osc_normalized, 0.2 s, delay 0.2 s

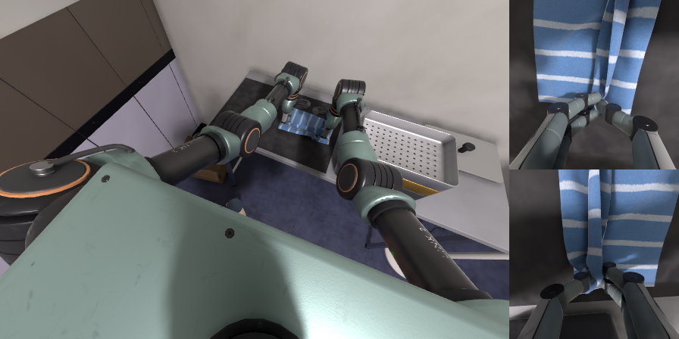R 672 -77 827, 9 1 -100, 100 0 9, 0, tips 0 -3 144, 12 3 146, -12 5 148. L 696 102 830, 15 0 -99, -99 0 -15, 0, tips 0 11 143, 12 2 145, -12 5 144. Base. Camera 114 24 1426, 42 17 -89, 37 -93 0

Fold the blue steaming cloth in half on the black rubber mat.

[-0.001, 0.002, 0.001, 0.000, 0.000, 0.000, 1.00, 0.000, -0.082, 0.052, 0.000, 0.076, 0.036, 0.000, 0.079, 0.037, -0.001, -0.001, 0.004, 0.000, 0.000, 0.000, 1.00, 0.000, 0.059, 0.037, 0.000, -0.078, 0.037, 0.000, -0.075, 0.034, 0.000, 0.000, 0.000]
